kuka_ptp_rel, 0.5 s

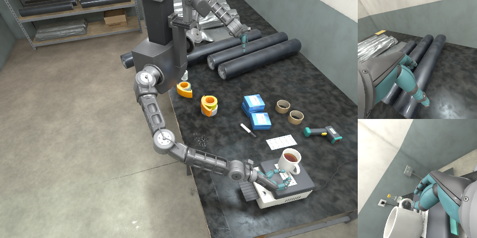R joints 64 42 -78 61 -121 -2 -66, 806 -268 958, 57 82 -8, 79 -57 -23, 23, tips 15 28 125, 21 66 125, 4 66 125, -12 66 122. L joints 43 127 -45 144 -110 84 -38, 309 524 1048, 33 5 -94, 22 -98 2, 96, tips 15 12 123, 21 -106 124, 4 -106 125, -13 -107 122. Torso joints 309. Base. Camera 688 -899 1914, -38 54 -75, 85 52 -5

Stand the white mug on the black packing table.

R: PTP_REL {A1 7.80, A2 -9.75, A3 -13.92, A4 -13.30, A5 0.86, A6 -4.75, A7 8.77}
R: GRIP(22.4)
L: PTP_REL {A1 0.00, A2 0.00, A3 -0.01, A4 0.08, A5 0.01, A6 0.02, A7 0.07}
